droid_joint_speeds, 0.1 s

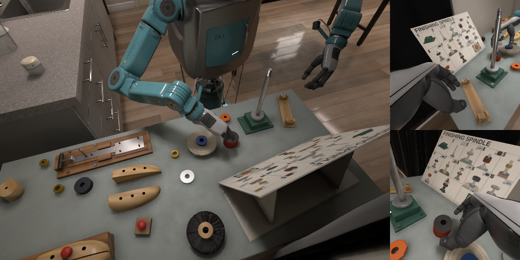R joints 34 51 -20 113 69 -66 26, 510 -218 80, -12 44 -89, 97 26 0, 43, tips 15 7 124, 15 86 125, 6 44 75. L joints 100 66 -97 119 88 -38 35, 481 162 131, -20 -41 -89, -90 44 0, 33, tips 15 -23 124, 23 -71 125, 7 -71 125. Torso joints 209. Base. Camera 865 -467 661, -56 22 -80, 43 90 -5

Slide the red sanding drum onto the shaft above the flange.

[0.04, -0.14, -0.12, -0.07, -0.15, 0.03, 0.02, 0.55, 0.000, 0.000, 0.000, 0.000, 0.000, 0.000, 0.000, 0.000, 0.000, 0.00, 0.00, 0.00, -0.01, 0.01, 0.00, -0.01, 0.65, 0.000, 0.000, 0.000, 0.000, 0.000, 0.000, 0.000, 0.000, 0.000, 0.000, 0.000, 0.000, 0.00]
